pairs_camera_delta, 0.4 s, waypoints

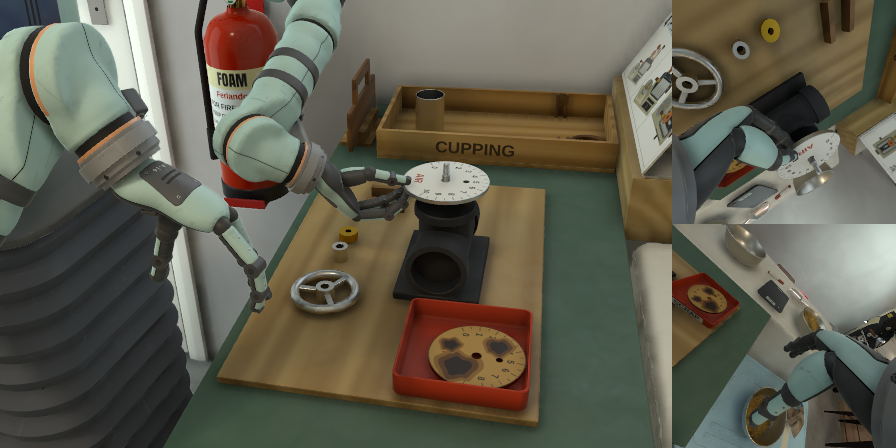R -108 49 640, 4 86 51, 92 16 -35, 81, tips 13 -10 103, 18 89 104, 3 90 105. L 85 -48 969, 99 -17 -1, -15 -86 -49, 0, tips 12 -33 104, 17 -45 104, 4 -46 104. Base. Camera 599, -5 -86 -51

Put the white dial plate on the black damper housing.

R: position x=+0 y=+0 z=+0 | L: position x=+1 y=+19 z=+12 rotation rx=+0.0 ry=+0.1 rz=-0.1 thumb thumb_x=+3 thumb_y=-28 thumb_z=-15 index index_x=-1 index_y=+16 index_z=-8 middle middle_x=+0 middle_y=+7 middle_z=-3
